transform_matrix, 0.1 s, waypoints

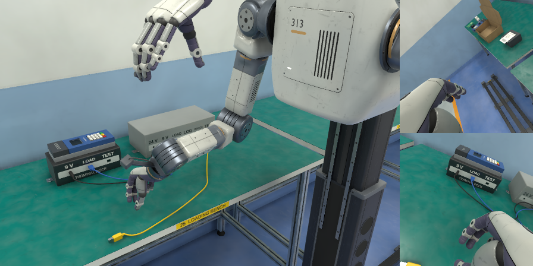R 438 -306 78, 28 -4 -96, -10 -99 1, 24, tips 15 28 124, 24 66 125, 6 67 125, -10 40 66, -21 39 60. L 449 -45 526, 0 0 -100, -100 0 0, 96, tips 15 12 123, 21 -106 124, 4 -106 125, -13 -107 122, -28 -104 102. Base. Camera 742 472 677, -51 -75 -43, -82 57 -1
right matrix: 0.955 -0.102 0.280 0.438 -0.094 -0.995 -0.041 -0.306 0.283 0.013 -0.959 0.078; gripper: 0.024; thumb: 0.015 0.028 0.124; index: 0.024 0.066 0.125; middle: 0.006 0.067 0.125; ring: -0.010 0.040 0.066; little: -0.021 0.039 0.060
left matrix: 0.001 -1.000 0.000 0.449 -1.000 -0.001 0.000 -0.045 0.000 0.000 -1.000 0.526; gripper: 0.096; thumb: 0.015 0.012 0.123; index: 0.021 -0.106 0.124; middle: 0.004 -0.106 0.125; ring: -0.013 -0.107 0.122; little: -0.028 -0.104 0.102
base: 0.000 0.000 0.000

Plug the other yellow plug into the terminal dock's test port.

right matrix: 0.967 -0.035 0.252 0.459 -0.019 -0.998 -0.068 -0.293 0.254 0.061 -0.965 0.068; ring: -0.010 0.041 0.065
left matrix: 0.000 -1.000 0.000 0.449 -1.000 0.000 0.000 -0.046 0.000 0.000 -1.000 0.526
